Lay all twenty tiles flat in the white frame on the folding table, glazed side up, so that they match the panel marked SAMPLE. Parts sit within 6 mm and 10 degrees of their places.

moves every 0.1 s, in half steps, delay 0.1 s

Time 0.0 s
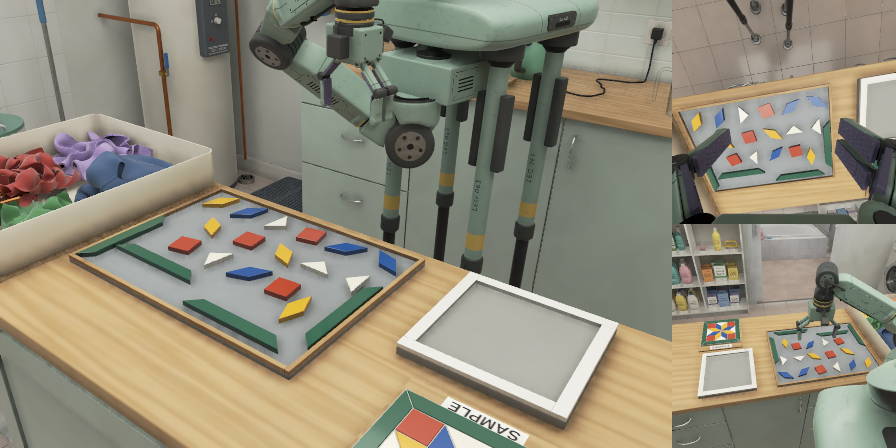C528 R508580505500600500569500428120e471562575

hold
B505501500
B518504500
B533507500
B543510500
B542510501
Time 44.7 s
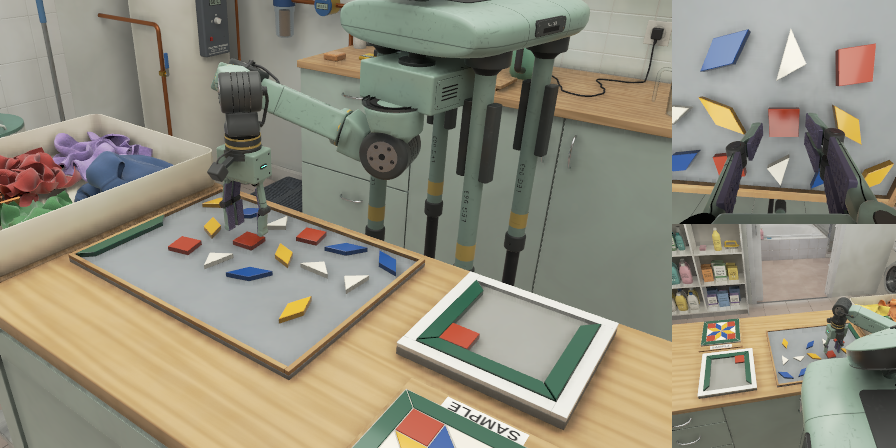C528 R461632503500600500414500552053e450590591

R501520502
R500524500
R500522500
R500514500
R500506500500500500486
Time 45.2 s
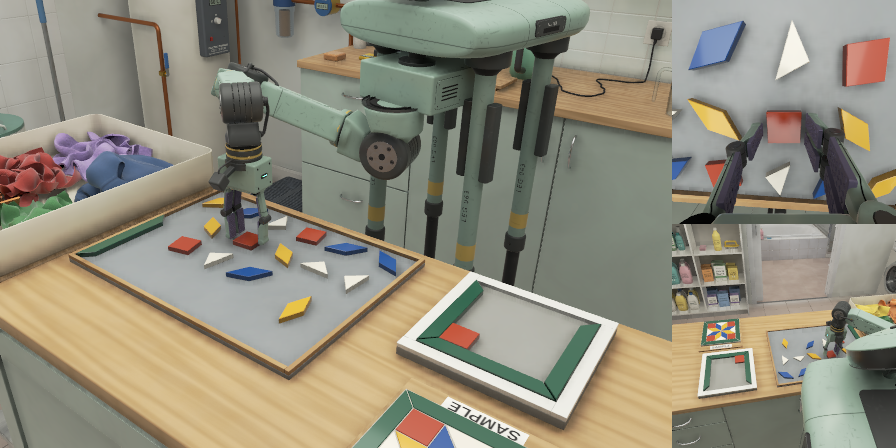C528 R461637504500600500414500552053e449592591

hold
hold
hold
hold
hold
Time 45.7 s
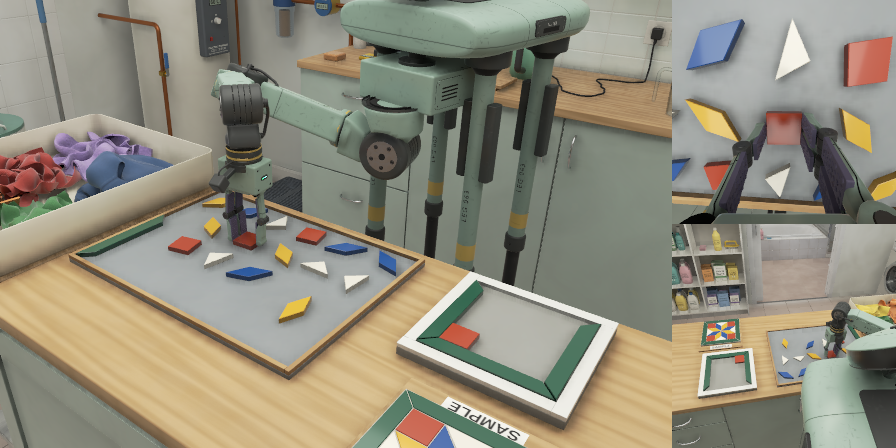C528 R461637504500600500414500552043e449592591

R500498500
R500486500
R502474499
R516468488
R532466471
R554468451
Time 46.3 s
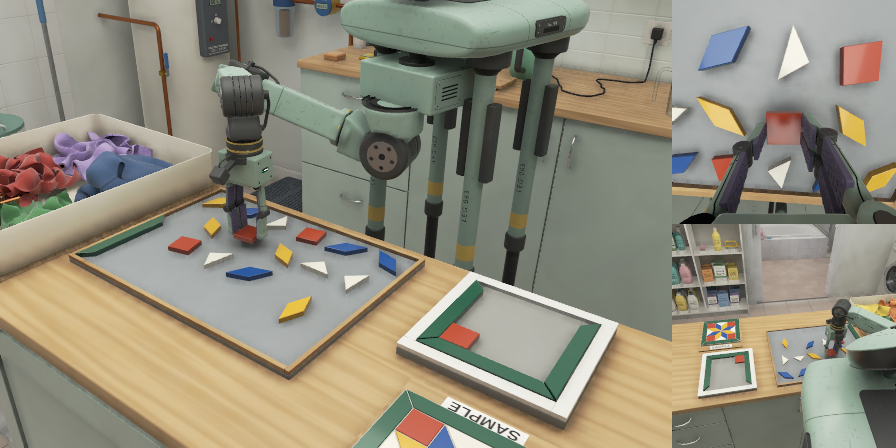C528 R462632503500600500414500552043e450590590

R570472439500502500500
R583478430
R593484423497502499500
R595490417497502499500e497492385
R597496416499504498500e501504375
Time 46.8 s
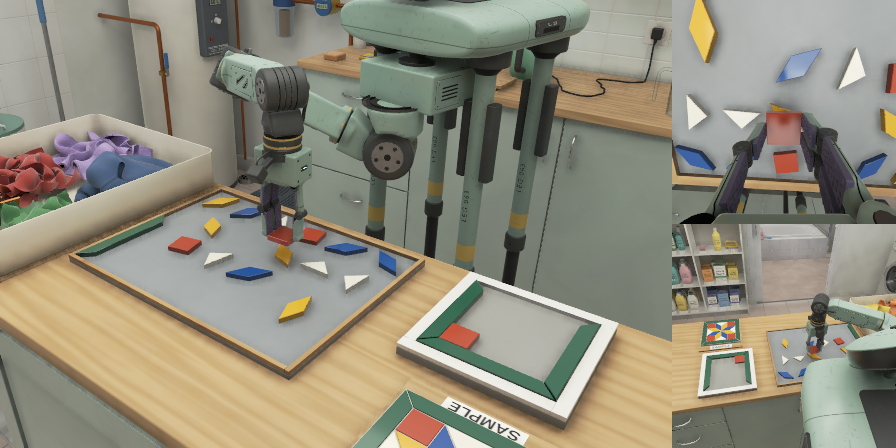C528 R482626486500600501415499553043e450578569

R595500417e511504374
R596500419e521508376
R596500419497502499500e534502378
R597502416498504501500e545498384
R593500418e550514384
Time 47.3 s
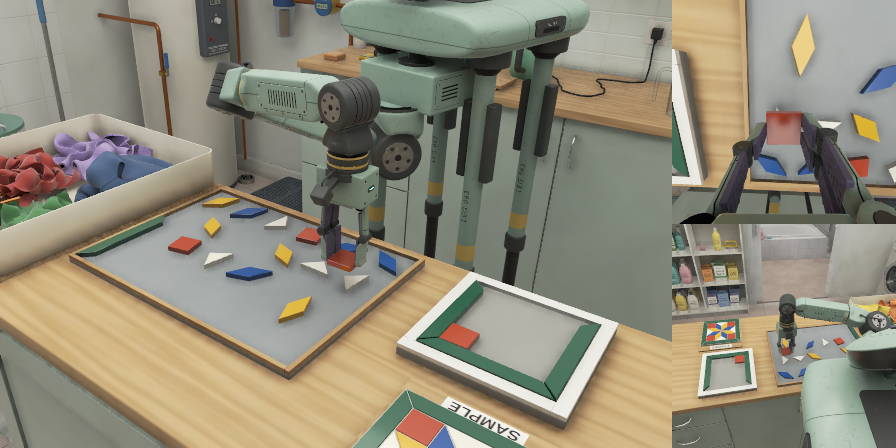C528 R511625461500600501417499555043e458579528

R595500417497502499500e559514388
R595500417497504499500e569502401
R593500418
R597500416497502499500
R593502418497502499500
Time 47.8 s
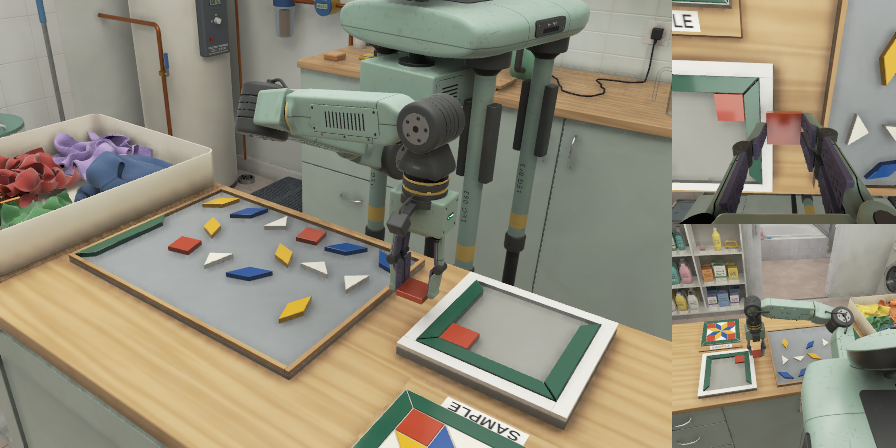C528 R535625441500600501418499557043e473580505

R592506416497502499500
R591510417498504501500
R582512426
R568516439
R548516454
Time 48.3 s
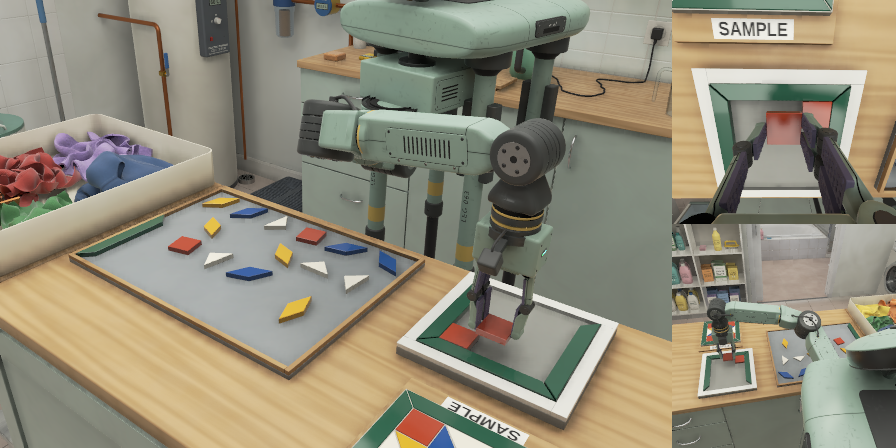C528 R562627419499600502420499559043e505583484

R534518465
R519516480
R508512489
hold
R499502498
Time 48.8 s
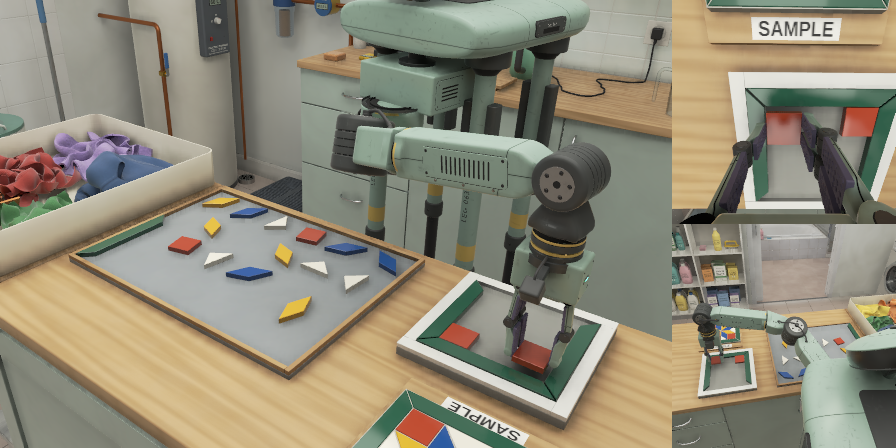C528 R569631413500600500420500559043e512585481

hold
R500500500
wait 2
R500502500
R500504500499502498500
R498506501
R498506501
